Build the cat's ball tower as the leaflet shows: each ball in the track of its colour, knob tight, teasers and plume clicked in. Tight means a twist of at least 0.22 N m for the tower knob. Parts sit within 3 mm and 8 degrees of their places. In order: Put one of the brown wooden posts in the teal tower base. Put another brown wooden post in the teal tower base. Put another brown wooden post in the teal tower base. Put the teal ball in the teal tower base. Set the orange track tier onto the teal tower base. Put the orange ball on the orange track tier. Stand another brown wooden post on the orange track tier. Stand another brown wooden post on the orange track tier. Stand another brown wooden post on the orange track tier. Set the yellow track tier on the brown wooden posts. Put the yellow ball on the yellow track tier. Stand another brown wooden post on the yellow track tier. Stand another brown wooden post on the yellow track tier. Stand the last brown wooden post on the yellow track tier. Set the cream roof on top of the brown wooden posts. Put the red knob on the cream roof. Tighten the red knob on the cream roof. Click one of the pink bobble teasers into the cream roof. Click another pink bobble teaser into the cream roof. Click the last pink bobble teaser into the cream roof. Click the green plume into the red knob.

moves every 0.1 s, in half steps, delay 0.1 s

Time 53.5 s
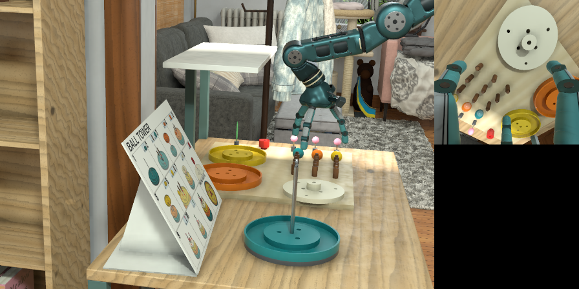C515 R569610671500600500400500496148t500416653i573542653m427542653e612528663

hold
R501506503501496503500t500503501i496498501m504498501
R505514507500490504500t500507502i491495503m509495503
R510526510501482507500t500505500i496498500m504498500
R517534516503474511500t500503499i498499499m502499499
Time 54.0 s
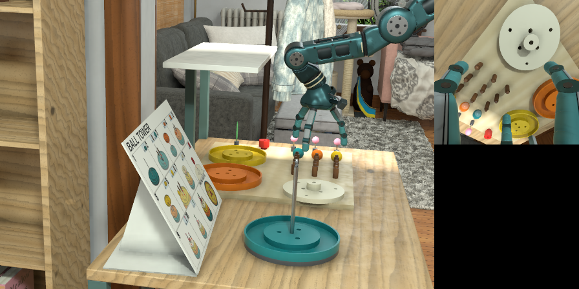C515 R570612672498600500400498492141t500420654i568539654m432539654e614530663

R526536516503468515500t500506498i496497498m504497498
R534530516504466518500t500509499i492496499m508496499
R546522516504464518500t500510500i491495500m509495500
R556510514507464517500t500508500i490494500m510494500
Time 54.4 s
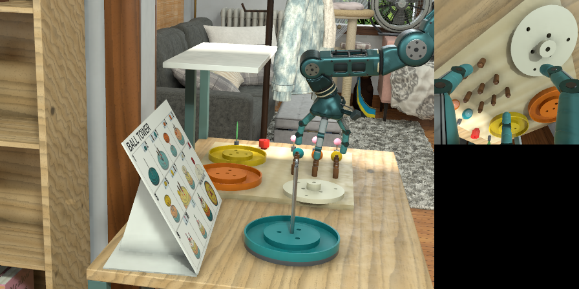C515 R575619675487599500406488469125t500429652i561535653m439535653e628545661

R564500512507464517500t500506500i490494500m510494500
R570492510507466517500t500505500i491495500m509495500
R572488509507466517500t500506500i490494500m510494500
R572484509507466517500t500507500i491495500m509495500
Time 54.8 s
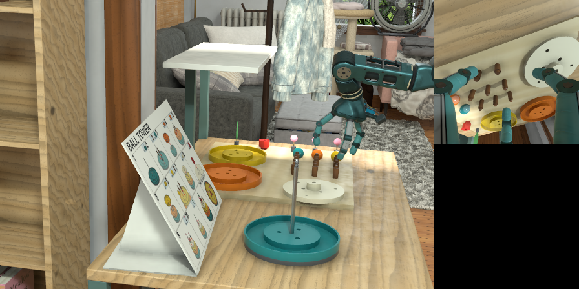C515 R588618678475597499418479446103t500437652i550529653m450529653e650559659

R564482507508470515500t500508500i496498500m504498500
R556484505507476513500t500509500i496498500m504498500
R544486503506482510500t500509500
R531490501505486507500t500501500i493496499m507496499
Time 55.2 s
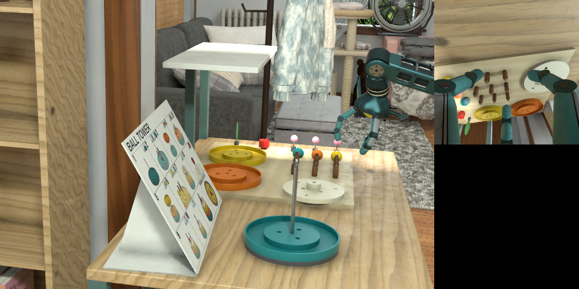C515 R601615679466594498433474430086t500447652i543525653m457525653e671564656

R518494500503492504500t500509499i483490497m517490497
Rt500503500i497499500m503499500
Rt500502500i505503500m495503500
R499500502500500500500
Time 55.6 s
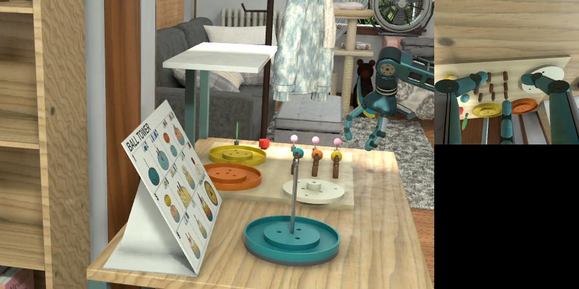C515 R604614679464593498438474426067t500453652i534520652m466520652e678565655

Ri506503500m494503500
hold
B501500505
B504500517
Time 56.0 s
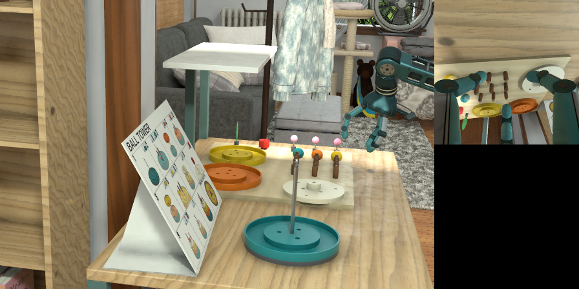C515 R604614679464593498438474426079t500452652i542524652m458524652e678565655

B508500534
R497500496 B511501550
B514501563
B516501570
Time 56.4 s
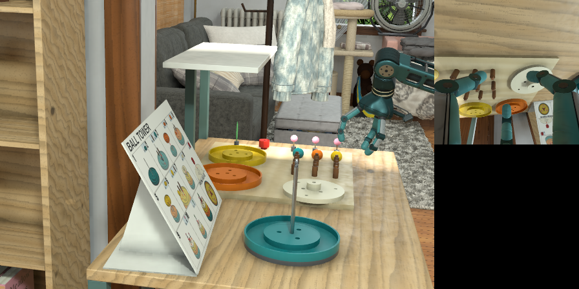C515 R599614668464593493446474420080t500452652i542524652m458524652e676565652

B517501572
B516501570
B514501564
B511501552
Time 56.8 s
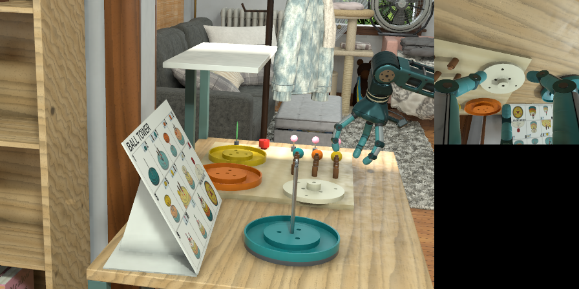C515 R591614646466593487463474411080t500452652i542524652m458524652e670565646

B508500537
B505500520
R501500503 B502500503
B500500486
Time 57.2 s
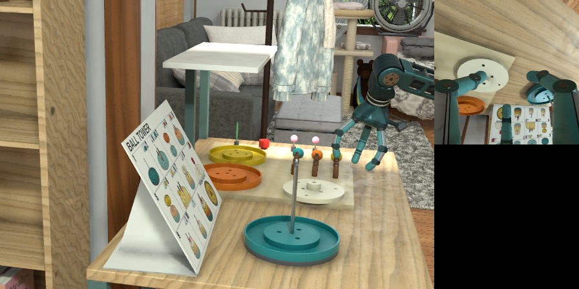C515 R590614635468593484472474408080t500452652i542524652m458524652e668565642

R501500503 B499500471
B500500458
R501500503 B500500447
R499500502 B500500437
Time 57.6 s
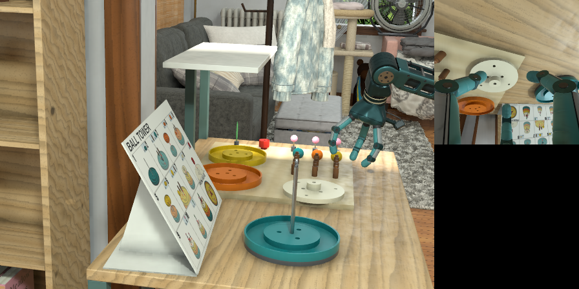C515 R589614645466593486464474410080t500452652i542524652m458524652e667565644

R499500502 B500500428
B500500423
B500500420
B500500420
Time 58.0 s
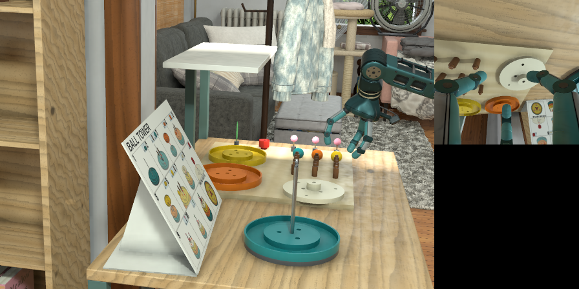C515 R590614666464593494446474420080t500452652i542524652m458524652e666565648

B500500422
R500500500 B500500427
B500500434
B500500444
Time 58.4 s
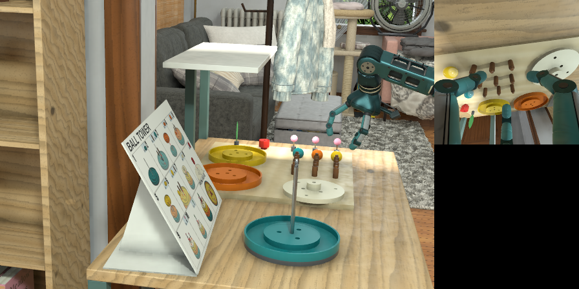C515 R595614687464593501430474433080t500452652i542524652m458524652e666565654

B500500455
R499500497 B500500468
B500500482
hold
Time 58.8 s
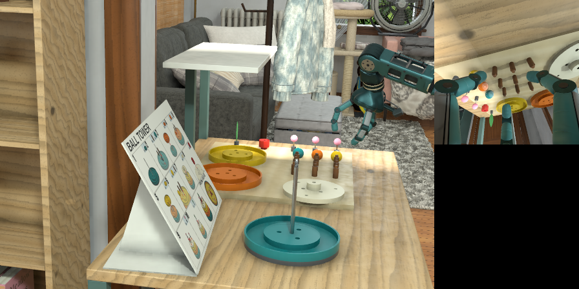C515 R600614698464593506423474442080t500452652i542524652m458524652e666565657

hold
hold
R488506501502494501500t500501500i499499500m501499500 B500500500
R477512501503488504500t500506500i493496500m507496500
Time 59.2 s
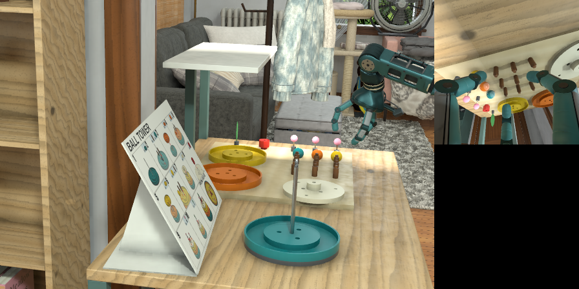C515 R600614698464593506423474442080t500452652i542524652m458524652e667565657

R463520501505482507500t500502500i498499500m502499500
R454526498507478508500t500506500i495497500m505497500
R443530497509472509500t500510500i492496500m508496500
R440532498509468509500t500512500i490494500m510494500
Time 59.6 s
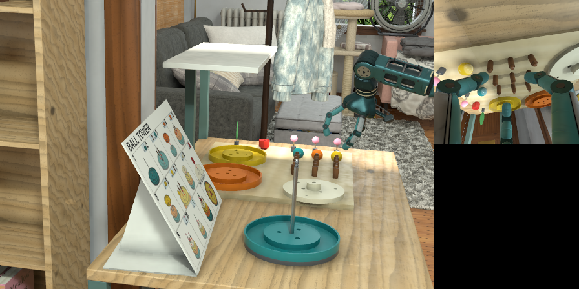C515 R592618698459591504433473431069t500457652i537522652m463522652e665565658

R442530498508470511500t500512500i490494500m510494500
R446528499508472511500t500512500i490494500m510494500
R458524498507476508500t500506500i495497500m505497500
R469520499507480508500t500508497i490494496m510494496
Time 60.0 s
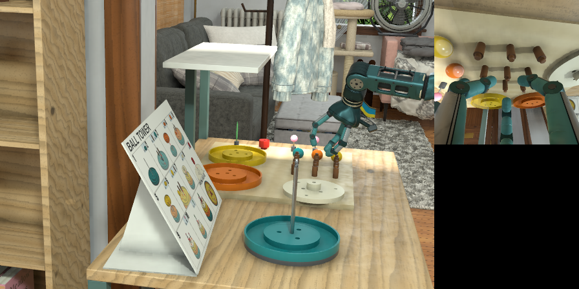C515 R580625698453588500451473417041t500473653i525515652m475515652e660564659

R482516500506486506500t500502500i499499500m501499500
R491512500503490504500i499500500m501500500
R496506500502496501500t500507498i491495497m509495497
Rt500501500i500500501m500500501
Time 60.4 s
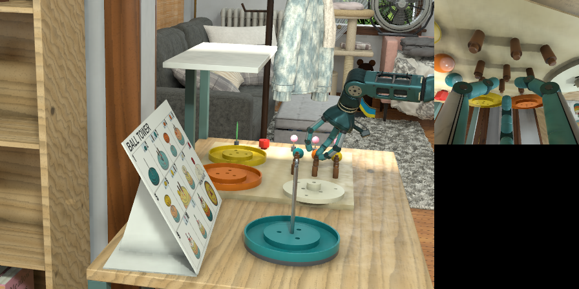C515 R576628697450587498460474412033t500476652i522513651m478513651e659564660

Rt500503499i498499499m502499499
Rt500508497i492495496m508495496
R503502499t500499500i499500500m501500500
R503510499t500502499i495497499m505497499
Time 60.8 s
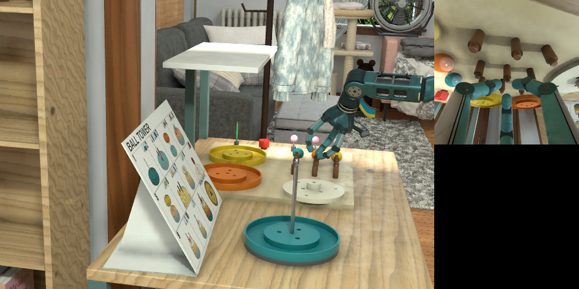C515 R576628698450587498459475412017t500483649i515508649m485508649e659564660

R501520498t500493503i507504504m493504504
R501524498i505503503m495503503
R500522500t500498502i502501502m498501502
R500516500t500503501i498499501m502499501
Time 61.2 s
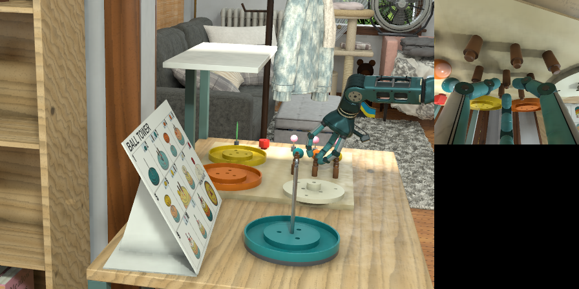C515 R577632697450587498459475412027t500478652i519511652m481511652e659564660

R500512500t500504500i496498500m504498500
Rt500505500i496498500m504498500
R500502500t500505500i496498500m504498500
Rt500505500i496498500m504498500
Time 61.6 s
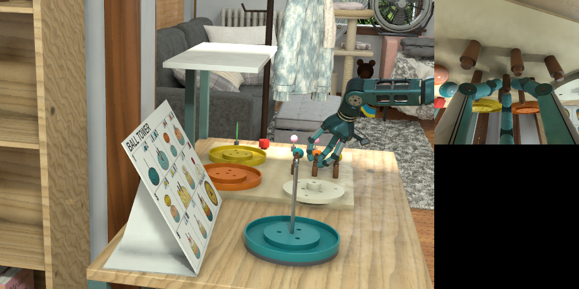C515 R577634697450587498459475412018t500483652i515509652m485509652e658564660

Rt500505500i496498500m504498500
Rt500501500i498499500m501500500
Rt500503498i496498497m504498497
R500496500t500506496i492495495m509495495
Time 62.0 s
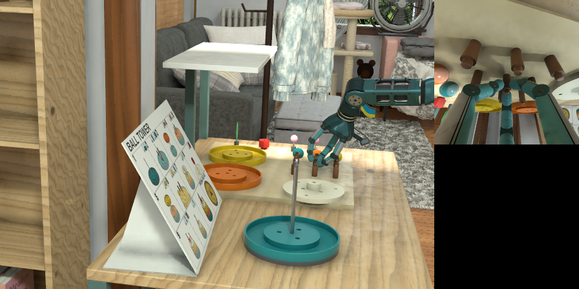C515 R577634697450587498459475412014t500485653i513508653m487508653e658564660

R500492500t500509495i489494493m511493493
R500482500t500508496m510494494
R500478500500498500500i490494495m510494495
R500482500
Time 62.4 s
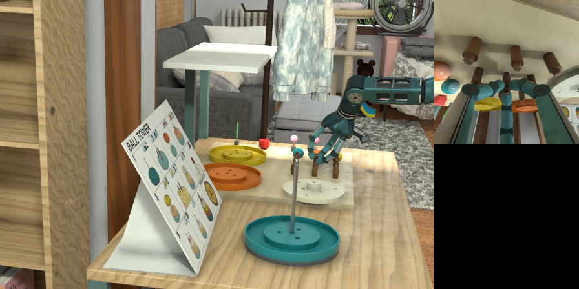C515 R577631697450587498459475412011t500486652i512507652m488507651e659564660

hold
hold
hold
R500490500
R497476496
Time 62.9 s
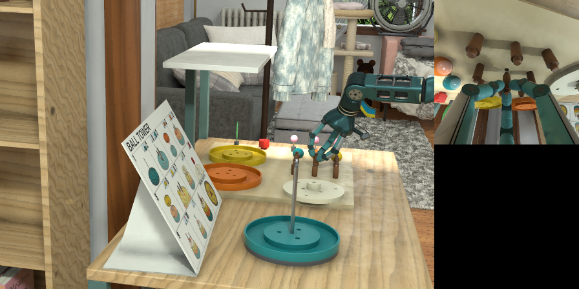C515 R577630697450587498460475412011t500486652i512507652m488507652e659564660

R489466483500490500500
R480462465501480498500
R470462446499470497500
R463462433499466497500
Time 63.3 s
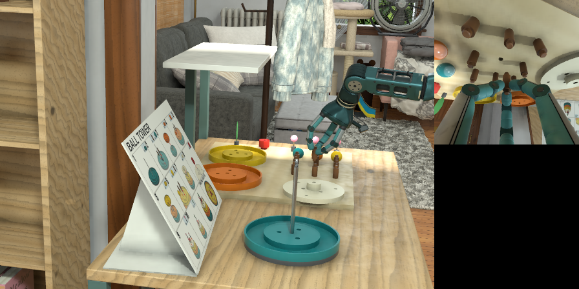C515 R574623692451587494468476408011t500486652i512507652m488507652e659564659

R460464422497462496500
R458466417497460496500
R459468412496460498500
R458468409496460498500
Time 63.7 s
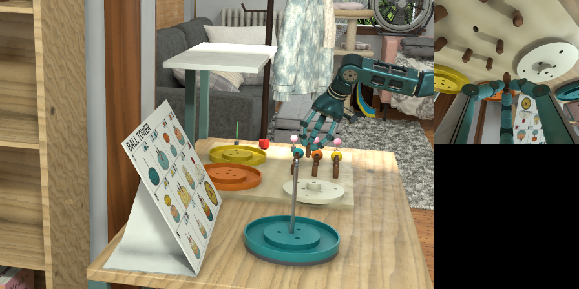C515 R566615676457588480493475403011t500486652i512507652m488507652e655564658

R460468406496460498500
R460470406496458498500
R461470404496458498500
R461468402496460498500
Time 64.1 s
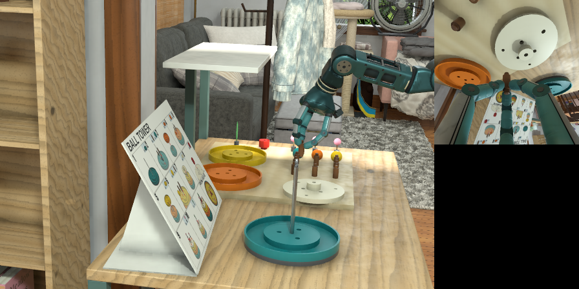C515 R558609656466588467521473406011t500486652i512507652m488507652e648562656

R461466402496460498500
R462466401498460499500
R463466399497460501500
R465464400497460501500
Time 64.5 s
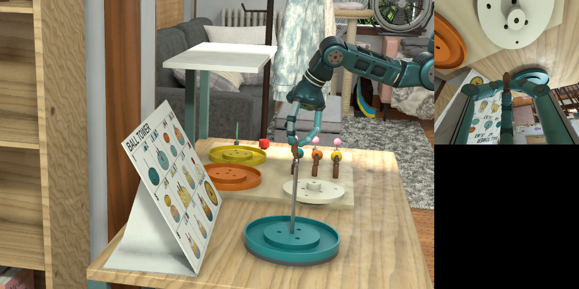C515 R551602635478588458546472416011t500486652i512507652m488507652e637558652

R466462398497460501500
R467462396497460501500
R469460397497460501500
R469458397499458502500
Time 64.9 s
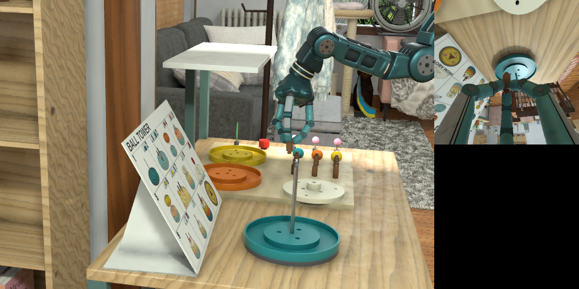C515 R544595613491587452568471433011t500486652i512507652m488507652e626552645

R472456395499460502500
R477454395498460504500
R479454398498462504500
R481456404497464505500
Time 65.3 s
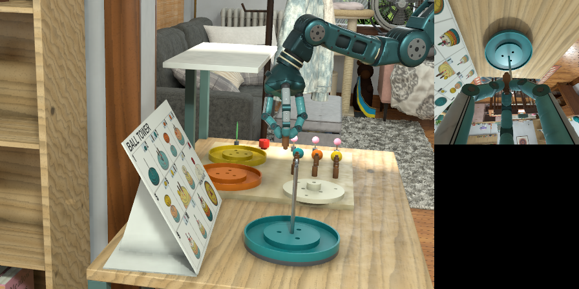C515 R539586592504587451585471456011t500486652i512507652m488507652e615542636

R486460416499470506500
R491466432499476506500
R494474452498482504500
R496480466498488504500
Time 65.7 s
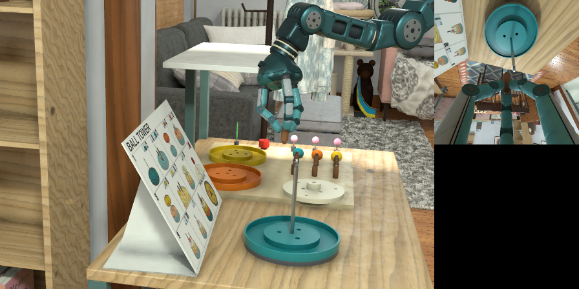C515 R537578575511587452593474475011t500486652i512507652m488507652e607530627

R498490483
R500496496499498502500
hold
hold
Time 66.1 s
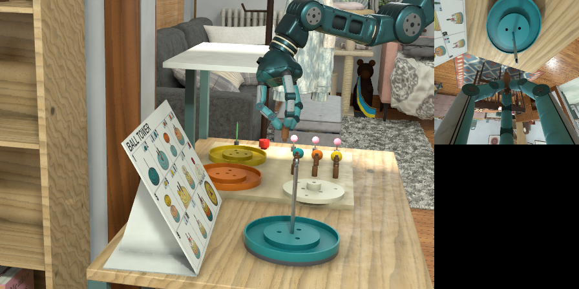C515 R537576572512587452595475479011t500486652i512507652m488507652e606527624

hold
hold
R500504500
R500510500e498508499
R500522500e498520499
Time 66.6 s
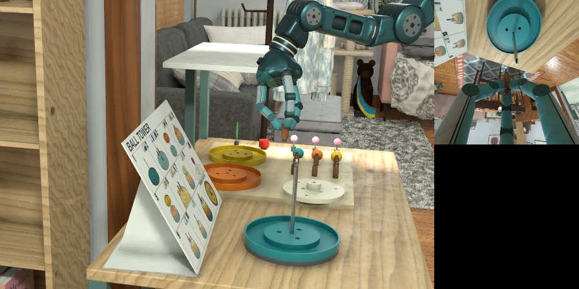C515 R537577572512587452595475479011t500486652i512507652m488507652e606527625

R500532500e498534499
R500542500e500540500
R500552500e500542500
R500550500e500540500
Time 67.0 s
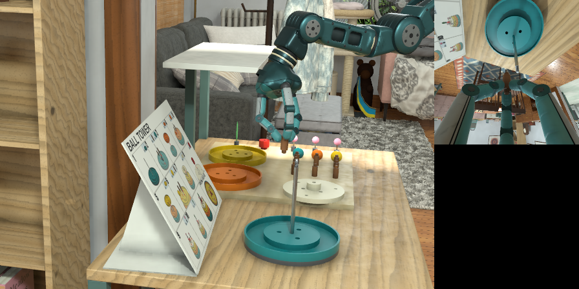C515 R537584572512587452595475479011t500486652i512507652m488507652e606533625

R500542500e498540499
R500540500e498540499
R500538500e498540499
R500538500e500540500
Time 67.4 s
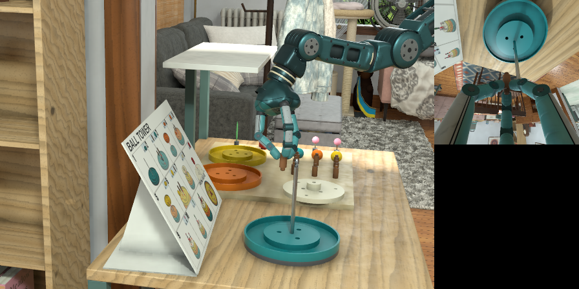C515 R537594572512587452595475479011t500486652i512507652m488507652e606541625

R500540500e500540500
R500540500e500540500
R500540500e500540500
R500538500e500540500
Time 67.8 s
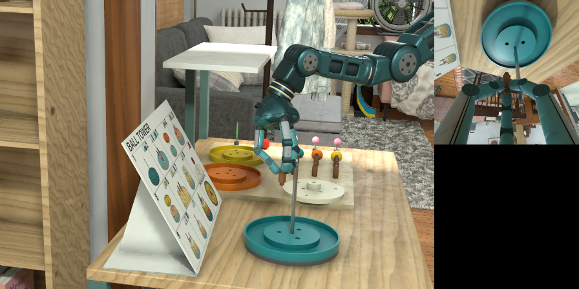C515 R537602572512587452595475479011t500486652i512507652m488507652e606549625

R500540500e500540500
R502538501e500540500
R502536501e500538500
R499534502e498536499
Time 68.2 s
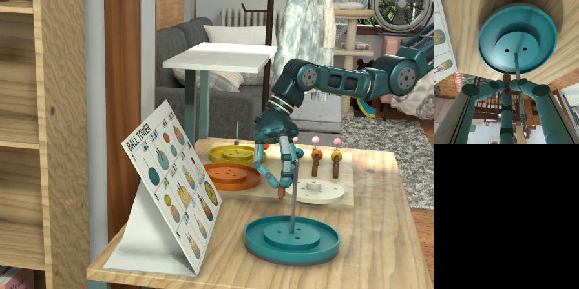C515 R537610572512587452595475479011t500486652i512507652m488507652e606557625

R499538502e498538499
R500538500e498540499
R500540500e500540500
R500538500e498540499
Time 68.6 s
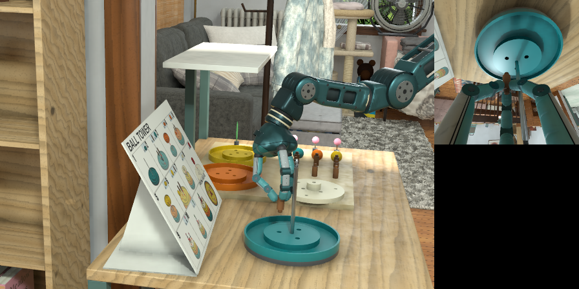C515 R537617572512587452595475479011t500486652i512507652m488507652e606565625

R500536500e498540499
R500530500e498540499
R500520500e498530499
R500510500e498516499
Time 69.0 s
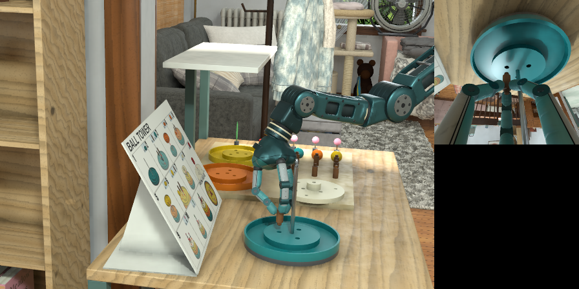C515 R537625572512587452595475479011t500486652i512507652m488507652e606574625

R500502500
hold
Rt500507497i490493494
hold
hold
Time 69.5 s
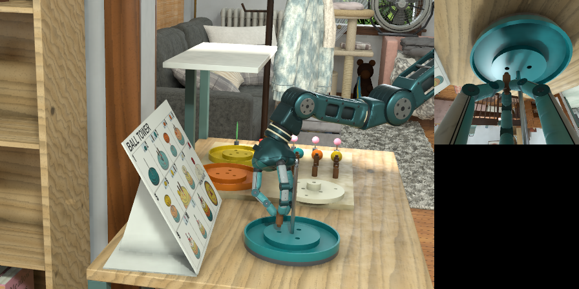C515 R537625572512587452595475479011t500486652i512507652m488507652e606576624

R502508501501500498500
R502514501502500496500
R500514500
R498508499
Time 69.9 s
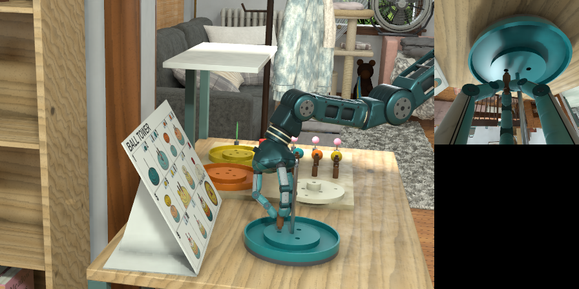C515 R537627572513587452594474479011t500486652i512507652m488507652e606575624

R500504500
hold
hold
R500504500
